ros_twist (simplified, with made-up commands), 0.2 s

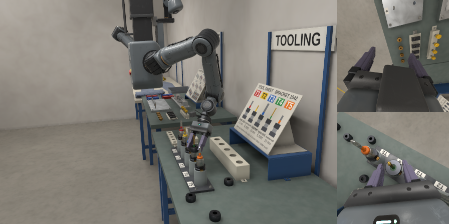R 160 -516 965, -48 -40 -79, -64 77 0, 51. L 100 581 1108, 0 0 -100, 91 -41 0, 94. Base. Camera -149 -1667 1446, 16 96 -25, 98 -18 -5

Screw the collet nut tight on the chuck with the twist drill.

right_twist: {linear: {x: 0.000, y: 0.000, z: 0.000}, angular: {x: 0.00, y: 0.00, z: 0.00}}
right_gripper: {position: 0.051}
left_twist: {linear: {x: 0.000, y: 0.000, z: 0.000}, angular: {x: 0.00, y: 0.00, z: 0.00}}
left_gripper: {position: 0.094}
cmd_vel: {linear: {x: 0.000, y: 0.000}, angular: {z: 0.00}}
